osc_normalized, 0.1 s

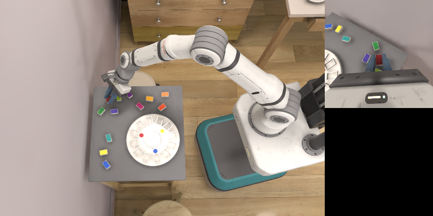R 686 -248 851, 57 27 -78, 41 -91 -1, 19. Base. Camera 570 260 2072, -7 -32 -95, -97 24 0

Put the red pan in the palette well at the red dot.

[-0.024, 0.069, 0.004, -0.015, 0.043, -0.093, 0.73, 0.000, 0.000, 0.000]
